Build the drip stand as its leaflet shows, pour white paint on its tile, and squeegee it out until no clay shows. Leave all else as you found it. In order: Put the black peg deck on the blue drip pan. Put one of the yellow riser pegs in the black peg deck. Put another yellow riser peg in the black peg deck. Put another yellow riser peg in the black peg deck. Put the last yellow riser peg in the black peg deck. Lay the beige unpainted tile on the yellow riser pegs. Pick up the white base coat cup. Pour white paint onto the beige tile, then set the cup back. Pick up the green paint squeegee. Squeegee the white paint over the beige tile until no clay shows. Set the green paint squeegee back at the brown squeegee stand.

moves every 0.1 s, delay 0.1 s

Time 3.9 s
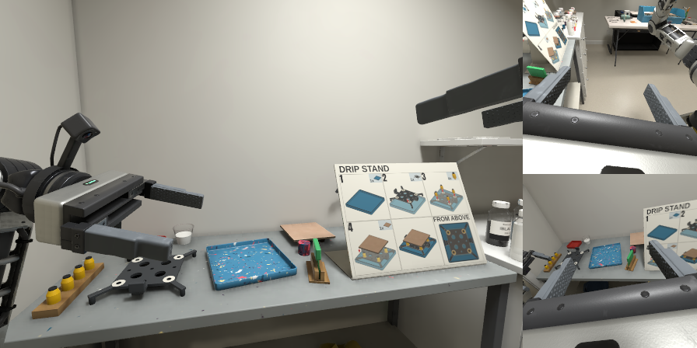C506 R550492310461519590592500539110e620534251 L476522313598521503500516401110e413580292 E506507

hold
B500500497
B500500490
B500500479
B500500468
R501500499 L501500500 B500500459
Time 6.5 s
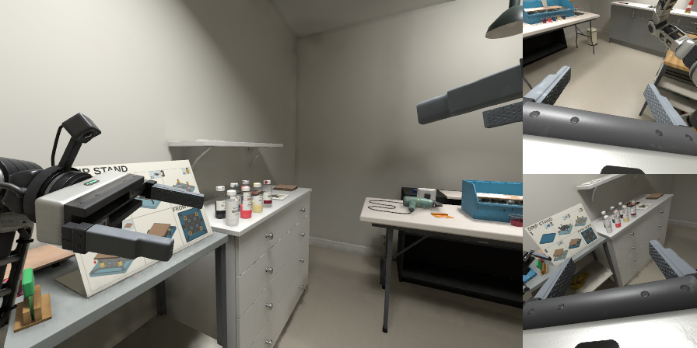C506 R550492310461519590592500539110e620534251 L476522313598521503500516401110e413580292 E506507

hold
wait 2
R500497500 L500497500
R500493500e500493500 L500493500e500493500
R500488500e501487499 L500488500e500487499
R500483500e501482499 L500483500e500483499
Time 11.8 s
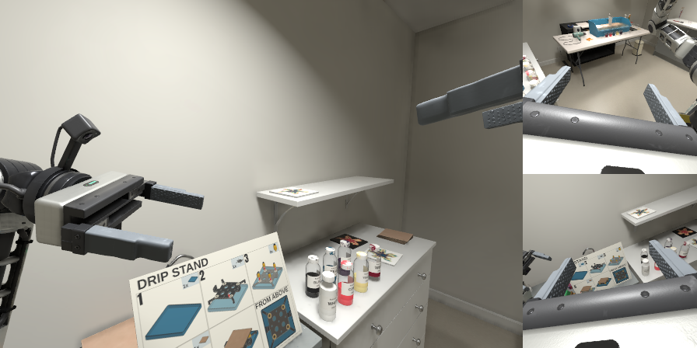C506 R550492310461519590592500539110e621534249 L476522313598521503500516401110e414580293 E506507

B501500560
B500500567
B500500572
B500500574
B500500573
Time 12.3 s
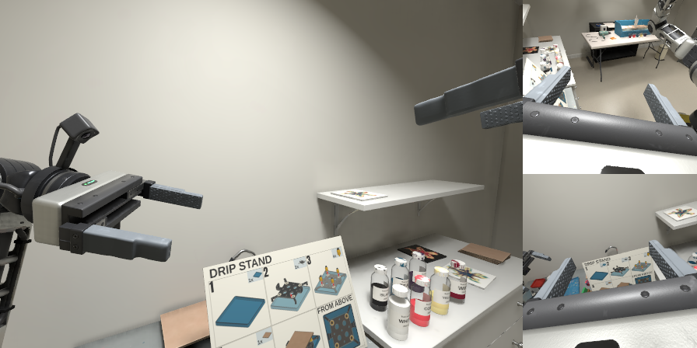C506 R550492310461519590592500539110e621534247 L476522313598521503500516401110e415580294 E506507

B500500570
B500500564
B500500556
B500500546
B500500535
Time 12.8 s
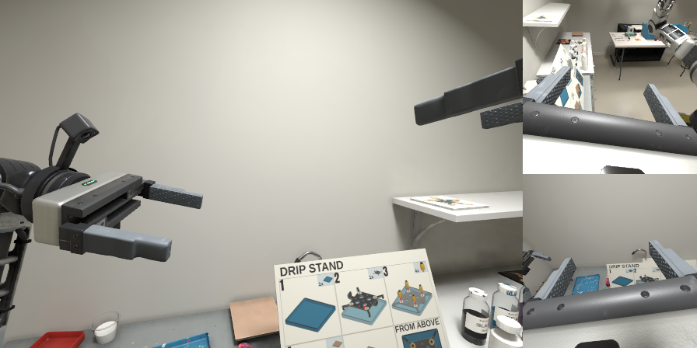C506 R550492310461519590592500539110e621534249 L476522313598521503500516401110e414580293 E506507

L501500500 B500500521
R501500499 B500500508
R502500499 L502500500
hold
L500500500
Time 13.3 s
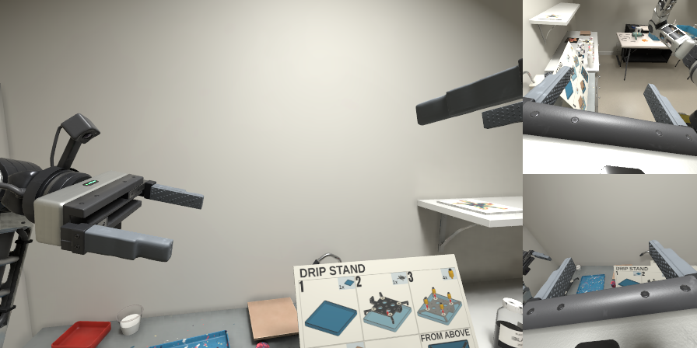C506 R551492310461519590592499539110e620534251 L476522313598521503500516401110e413580292 E506507

hold
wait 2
E503503
E518521
E543551
E569582
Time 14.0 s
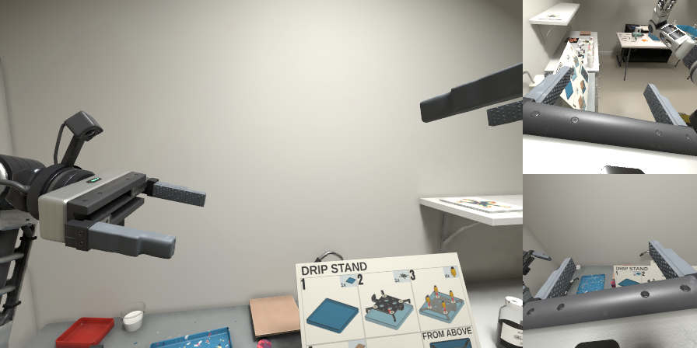C508 R552492309463519591593500538110e621534248 L478522314598521501498516401110e414579293 E507508

E584600
E583597
E564574
hold
hold
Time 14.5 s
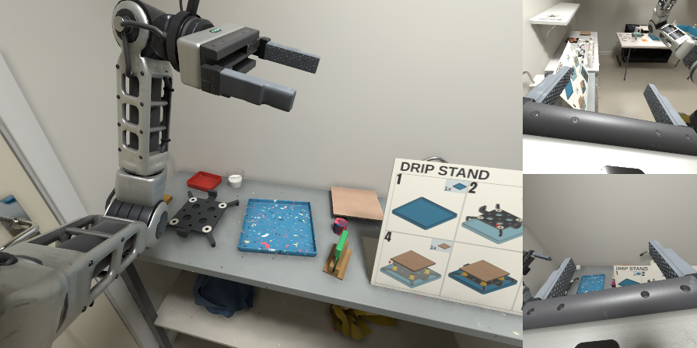C534 R581480283501519598600500499110e621522200 L514510316591521464460516410110e447567321 E530534

hold
hold
hold
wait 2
L493511505500500502460
L485524512501499504460
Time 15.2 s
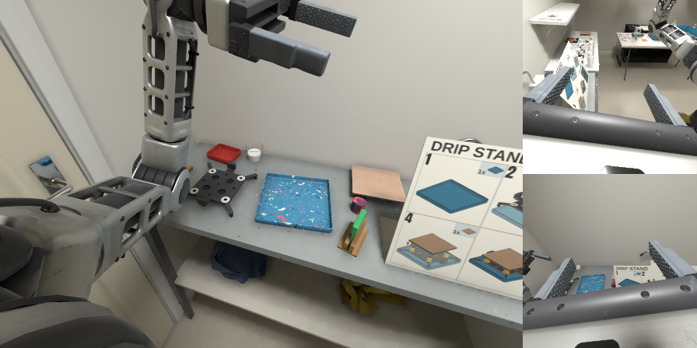C538 R584478279506519598600500494110e619520194 L519508315589521458455516412110e453565324 E533538

L477534518501498506460
L474540521501498507475e466515487
L472543522501498508500e460512485
L472544522501499508500e457508484
L472544522501499508500e457503483
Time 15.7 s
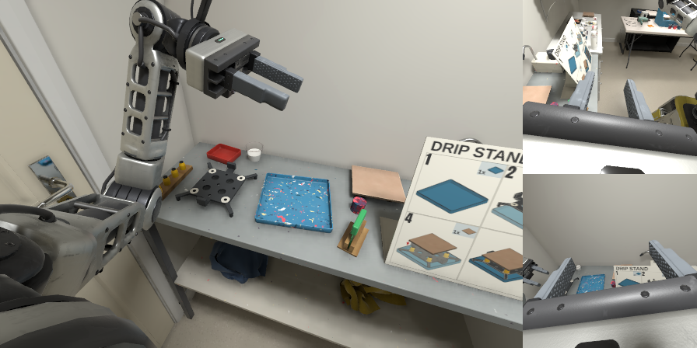C538 R584478279506519598600500494110e619520194 L507527325587531462456512411045e438573318 E533538

L472543522502498508500e457498482
L472543522502498508500e464497483
L472543522501498508500e467494484
L472543522501498508500e474495486
L472543522501498508500e477493488
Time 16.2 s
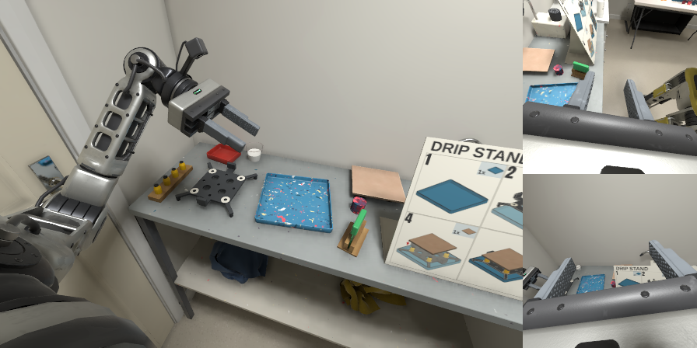C538 R584478279506519598600500494110e619520194 L490553338582545466458507410045e414572307 E533538

L472543522501498508500e479491490
L471543522502498508500e485493492
L471544522502498508500
L472544522501498508500
L472543523501498508500
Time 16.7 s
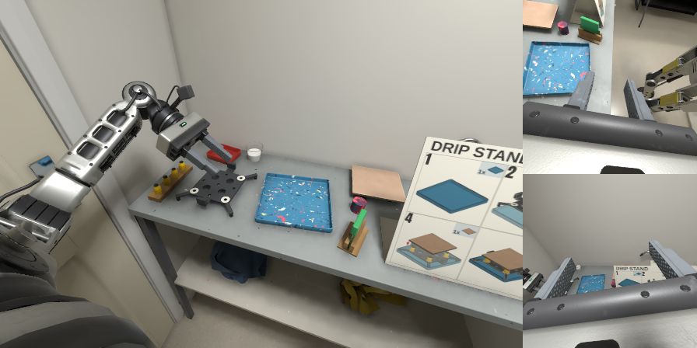C538 R584478279506519598600500494110e619520194 L476575349577556469460505408045e407570304 E533538

L472543523502498508500
L472543522502498508500
L473541521501498508500
L477534517501498507500
L484525513501499505500
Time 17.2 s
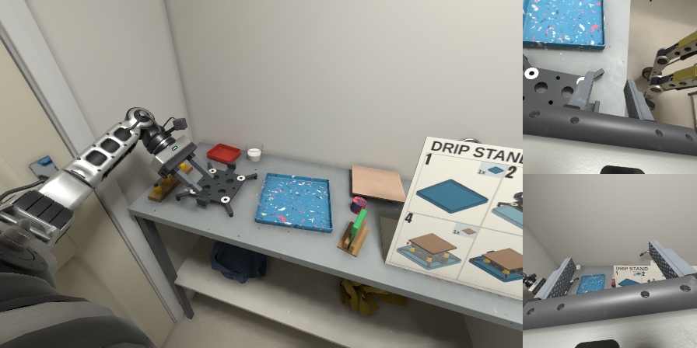C538 R584478279506519598600500494110e619520194 L460598361569567473463501407045e408568306 E533538

L492513507501499503500
hold
hold
L500500500
L500502501
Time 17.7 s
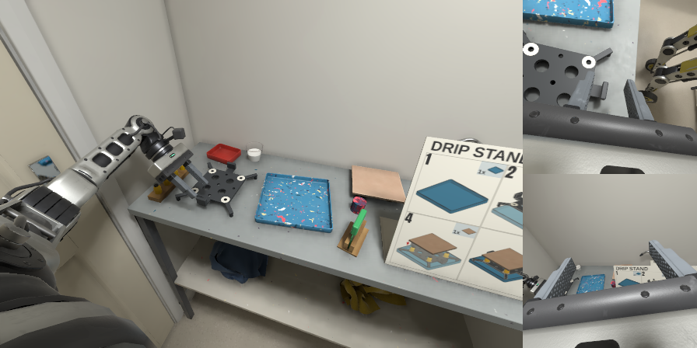C538 R584478279506519598600500494110e619520194 L456605365566571475464500407045e410568307 E533538

L500512502
L500522502
L500525502
L500522501500501500500
L500514500
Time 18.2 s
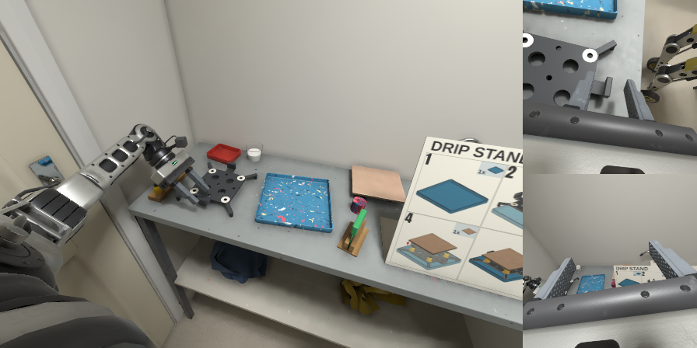C538 R584478279506519598600500494110e619520194 L456614365566571474464500407045e413571308 E533538

hold
hold
L500500500500500500460
L500500500500500500460
L500500500500500500463
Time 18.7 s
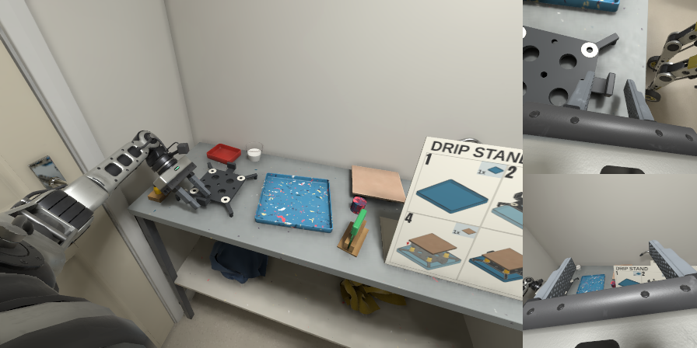C538 R584478279506519598600500494110e619520194 L456616365566571474463500407037e413571308 E533538

hold
L500498500
L500489500
L500480500
L500476500e495496499
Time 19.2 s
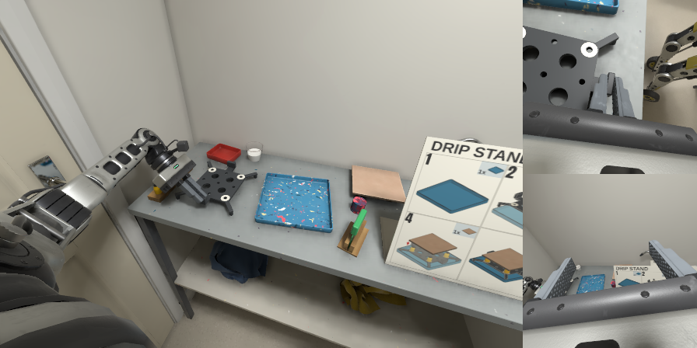C538 R584478279506519598600500494110e619520194 L456612365566571474464499407009e412569308 E533538

L500478500
L500487500
hold
hold
hold
L510490498501499500500
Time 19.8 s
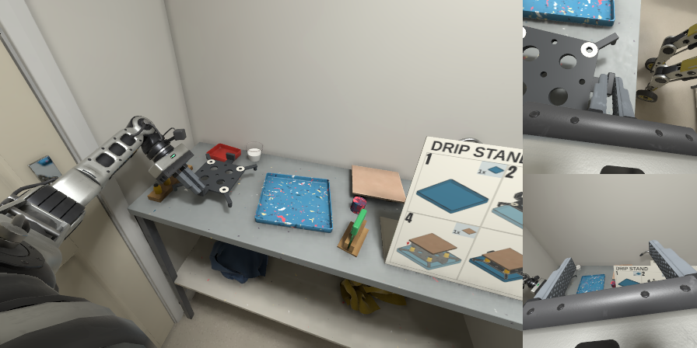C538 R584478279506519598600500494110e619520194 L456606365566571474463499407009e411568308 E533538

L521480494
L531475491501498500500
L540474489500497499500
L547478488500496499500
L550484489500495499500e513511502
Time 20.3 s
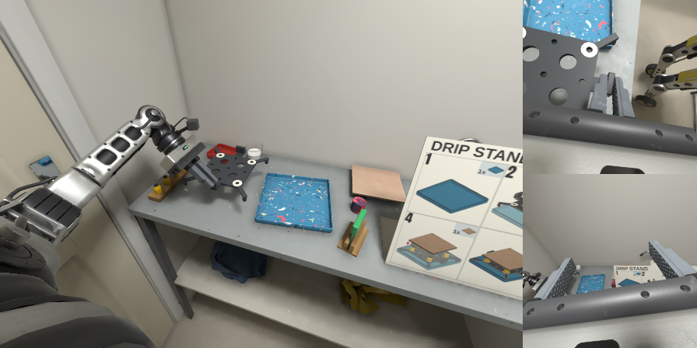C538 R584478279506519598600500494110e619520194 L469596362566571476467500406009e410569307 E533538

L551491489500495499500e518513503
L552496490501495499500e520513504
L553500490501495499500
L552504489500495499500
L551509488500495500500
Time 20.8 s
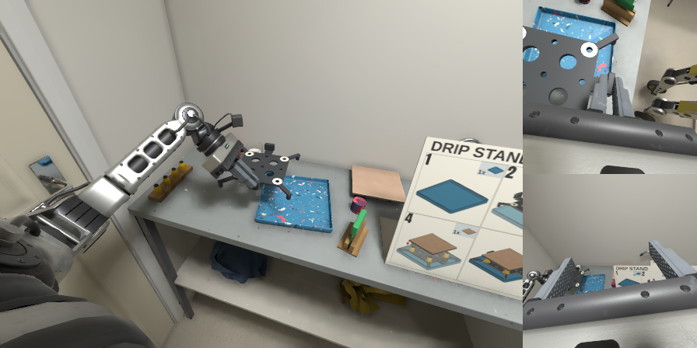C538 R584478279506519598600500494110e619520194 L497592356568571483476500403009e420575309 E533538

L548515488501496500500
L537523490501497499500
L525529492e516516492
L513530495
L505525498
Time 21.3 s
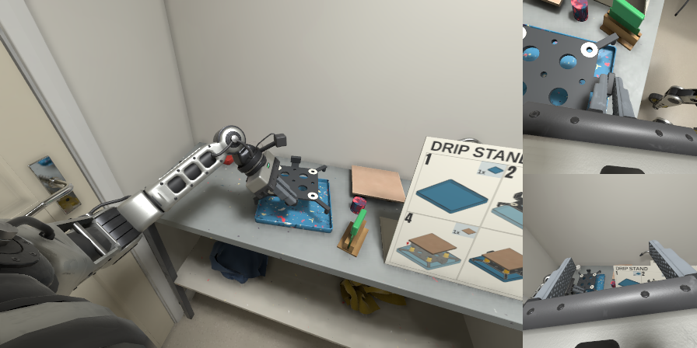C538 R584478279506519598600500494110e619520194 L519602350570571487482500402009e431583308 E533538

L501514500
L500505500
hold
hold
hold
L500502500
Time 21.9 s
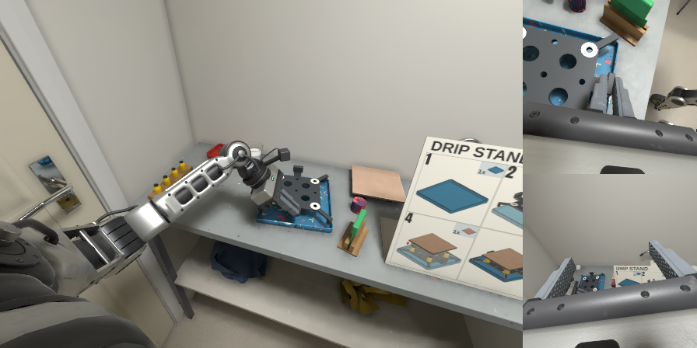C538 R584478279506519598600500494110e619520194 L521609349570571487482500402009e433585306 E533538

L500504500
L500505500
L500505501
L500506500
L500506500
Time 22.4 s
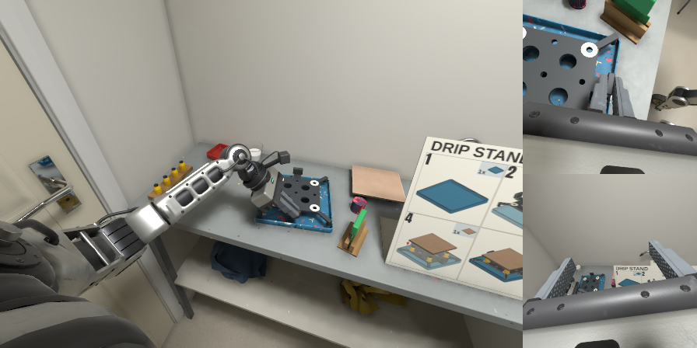C538 R584478279506519598600500494110e619520194 L521612350570570487482500402009e433585306 E533538

L500505500
L500505500
L500505500
L500505500
L500503500
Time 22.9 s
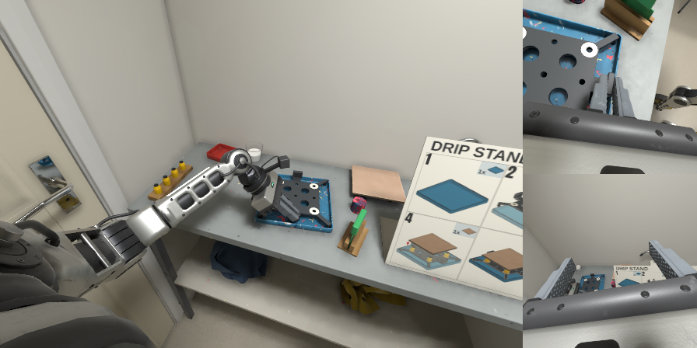C538 R584478279506519598600500494110e619520194 L521615349570570487482500402009e433586305 E533538

hold
hold
L500502500500500500536
hold
hold
hold
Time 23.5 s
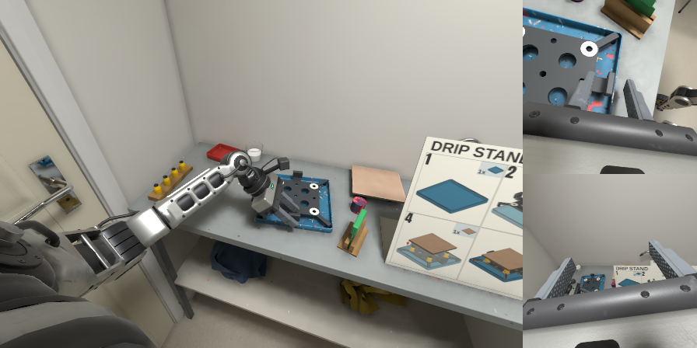C538 R584478279506519598600500494110e619520194 L521615349570570487482501402045e433586305 E533538

L500493500
L499481500
L494473502500498500492
L484472505499492500500
L473478508500487500500e476495493
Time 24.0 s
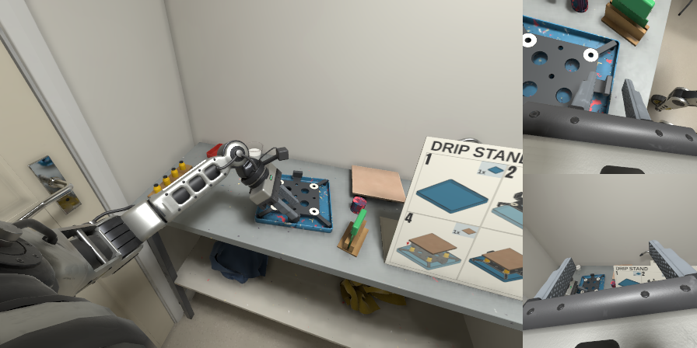C538 R584478279506519598600500494110e619520194 L519607350570570489485500401037e431585306 E533538

L466489510500484500500e472498486
L464498512500482500500
L464501513500482500500
L463501512500482500500
L463501512500482500500
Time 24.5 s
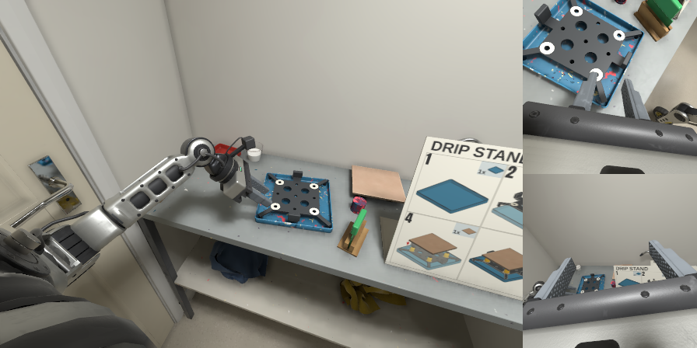C538 R584478279506519598600500494110e619520194 L500603356570570512517500401037e416582299 E533538

L463501512500482500500e479498479
L462501512500482500500e483499479
L462501511500482500500e485499479
L462501511500482500500e487499480
L462502512500482500500e490501481
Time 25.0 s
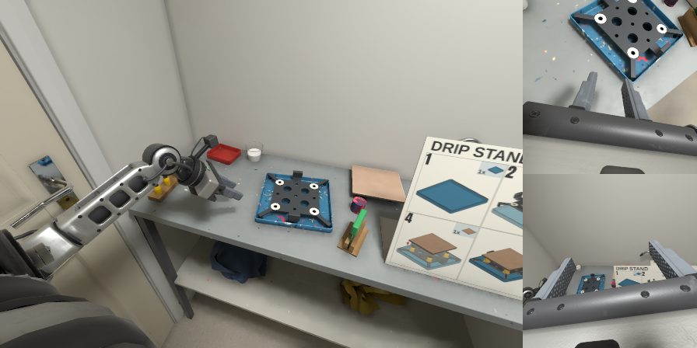C538 R584478279506519598600500494110e619520194 L477603363561570537552500415037e403581285 E533538

L461502512500482501500e493502482
L461501511500482501500
L461501511500482500500
L461501511500482500500
L461501511500482500500
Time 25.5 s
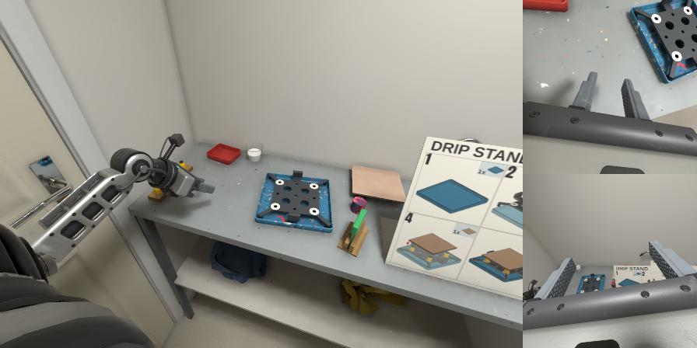C538 R584478279506519598600500494110e619520194 L456604369545570555578500437037e400582276 E533538

L461501510500482501500
L460501510500482501500
L460501510500482500500
L460501510500482500500
L461501510500482500500
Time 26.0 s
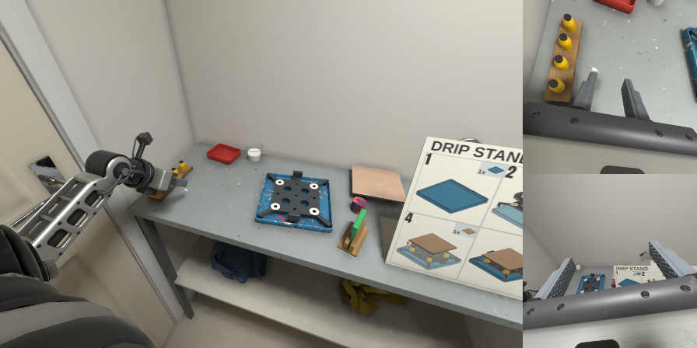C538 R584478279506519598600500494110e619520194 L434604375524570567594500467037e401584271 E533538

L461501510500482500500
L464501508500483501500
L472501506500487501500
L482500504500492500500
L492500502500496500500
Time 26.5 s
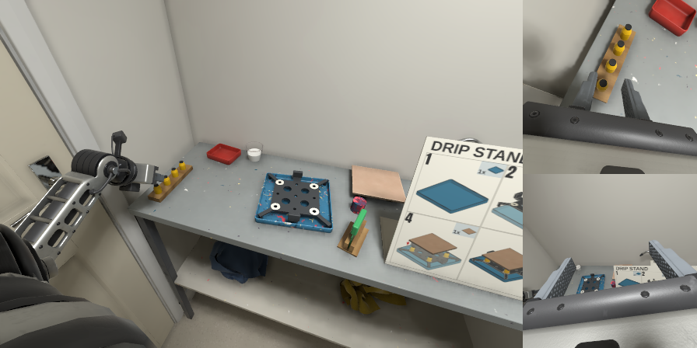C538 R584478279506519598600500494110e619520194 L418605379506570571600500491037e402585271 E533538

hold
hold
hold
hold
L501509503
L501518506
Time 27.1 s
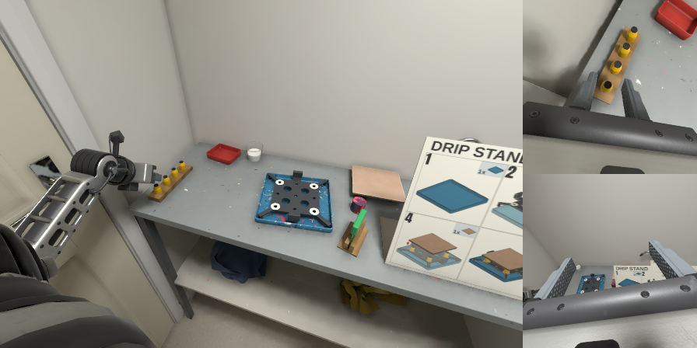C538 R584478279506519598600500494110e619520194 L417605379504570571600500494037e402585271 E533538

L501522506
L500521504
L500518502
L500515501
L500509500
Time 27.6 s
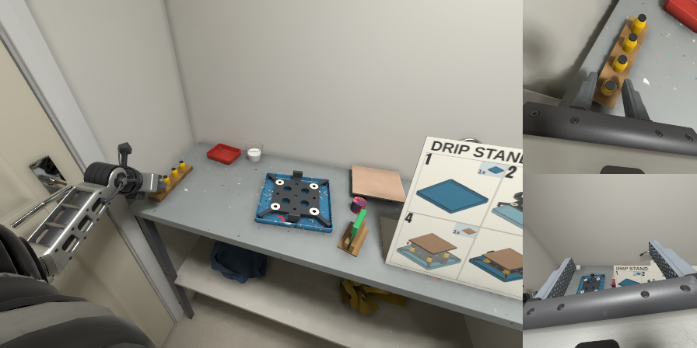C538 R584478279506519598600500494110e619520194 L417616381505570571600500493037e405588272 E533538

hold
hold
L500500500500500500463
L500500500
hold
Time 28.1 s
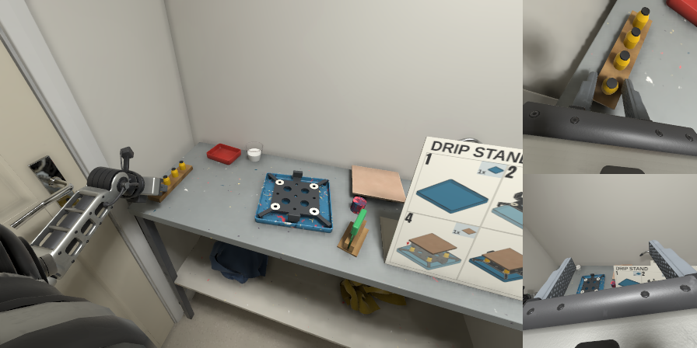C538 R584478279506519598600500494110e619520194 L417617381505570571600500493023e405588271 E533538

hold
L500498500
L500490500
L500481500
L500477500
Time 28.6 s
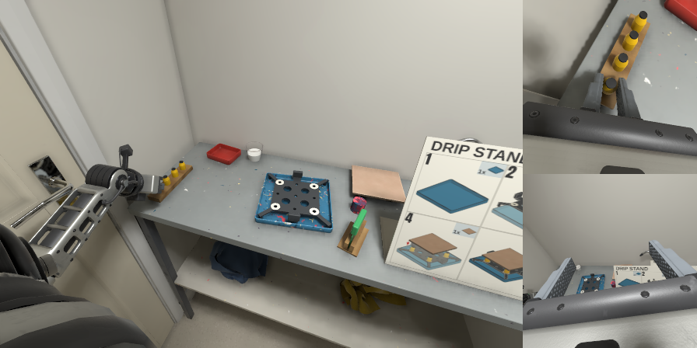C538 R584478279506519598600500494110e619520194 L417613381504570571600500494021e404587272 E533538

L500479500
L500487500
hold
hold
hold
L513500501500503500500
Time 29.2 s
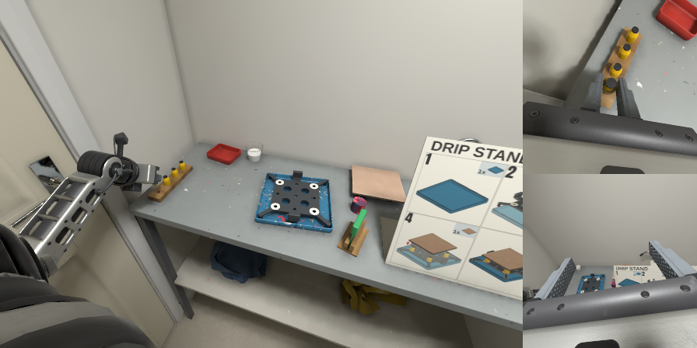C538 R584478279506519598600500494110e619520194 L417607381505570571600500493020e403586273 E533538

L529499501500505500500
L542498502500507500500
L550498502500509500500
L554498503500510500500
L554498503500510500500
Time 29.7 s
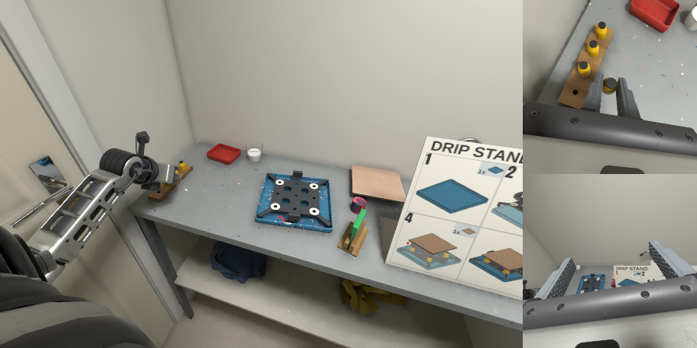C538 R584478279506519598600500494110e619520194 L434607382512570570599500483020e406587277 E533538

L554498502500510500500e516505518
L554498501500510499500e519505519
L554498501500510499500e520504520
L554498502500510500500e522503520
L554498502500510500500e524503521
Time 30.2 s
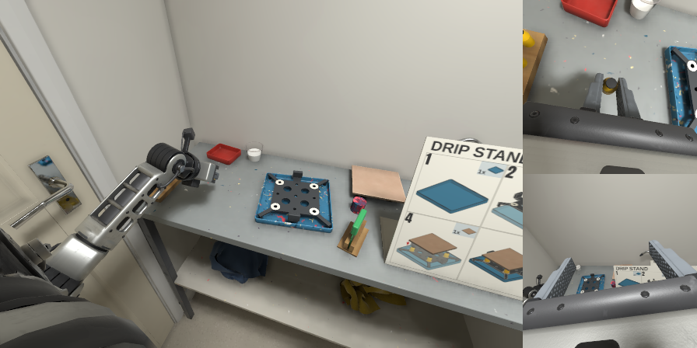C538 R584478279506519598600500494110e619520194 L467605383526570566593500464020e417589290 E533538

L554498502500510500500e526502520
L554498501500510499500e528502519
L553498501500510499500e530501518
L553498501500510500500e532500517
L554498502500510500500e534498517
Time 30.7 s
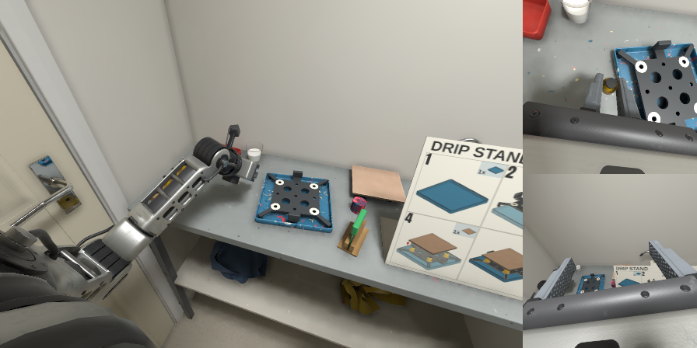C538 R584478279506519598600500494110e619520194 L496605384538571560585500447020e433590301 E533538

L554498502500510499500e534497516
L554498501500510499500e535495515
L553497501500510500500e536493514
L552498501500510500500e536491512
L549504500500509500500
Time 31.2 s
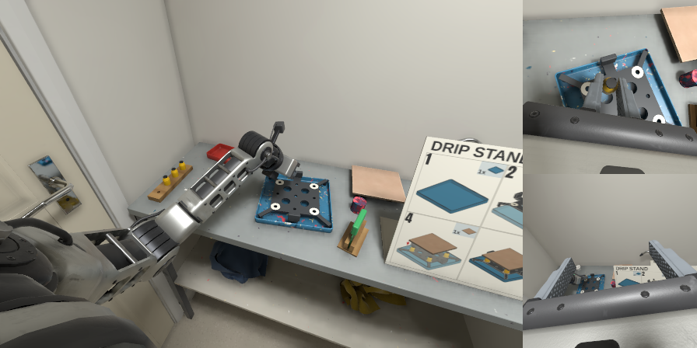C538 R584478279506519598600500494110e619520194 L526603385548571552573500432020e453586309 E533538

L542510500500507500500
L526517501500505499500
L511520500
L503514500
hold
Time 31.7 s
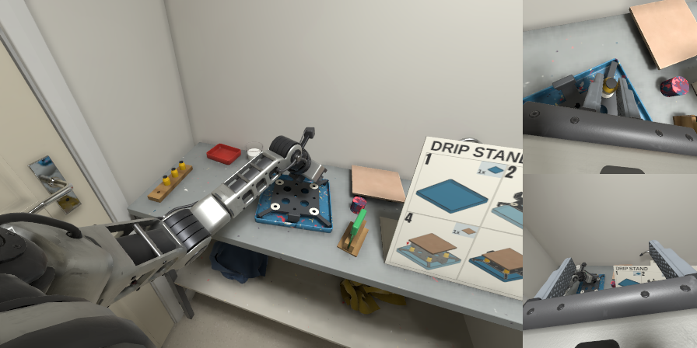C538 R584478279506519598600500494110e619520194 L541610385553571547566500425020e462585310 E533538

hold
hold
hold
L499502500
L499505500
L499506500
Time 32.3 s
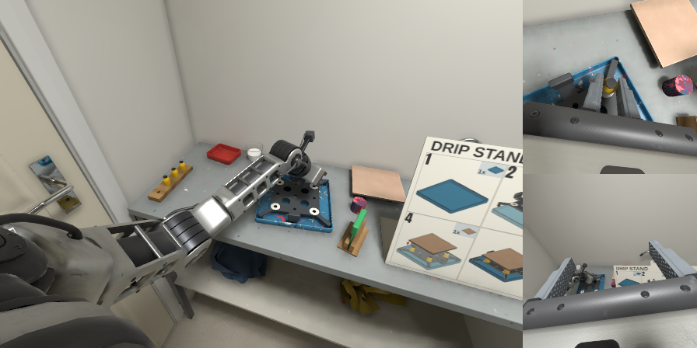C538 R584478279506519598600500494110e619520194 L541612386553571547566500425020e462585309 E533538

L500506500
L500506500
L500506500
L500506500
L500505500
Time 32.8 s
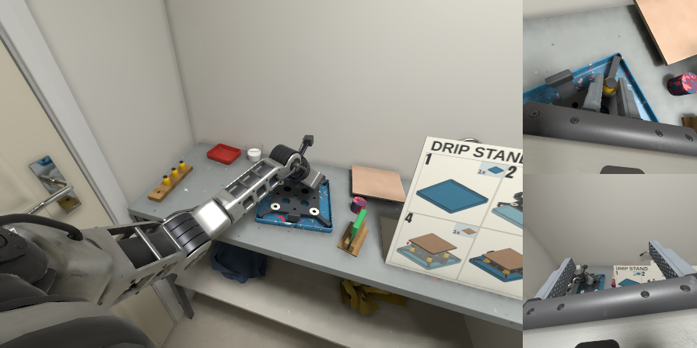C538 R584478279506519598600500494110e619520194 L541615386553571547566500425020e462586309 E533538

hold
hold
L500502500500500501517
hold
hold
hold
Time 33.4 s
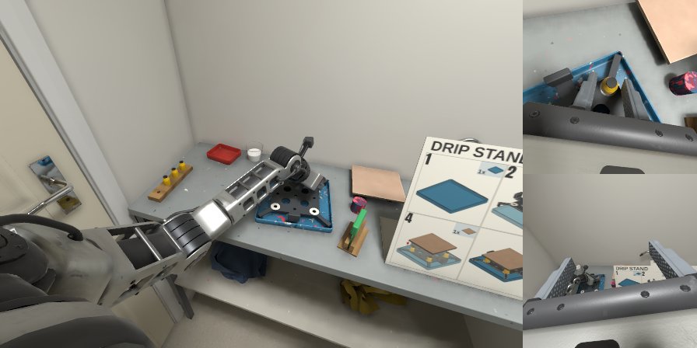C538 R584478279506519598600500494110e619520194 L541616386553571547566500425037e462586309 E533538

L500499500
L499489499
L497476498
L487468498500498500500
L475467499500496500500
L461479500500493500500e475505497
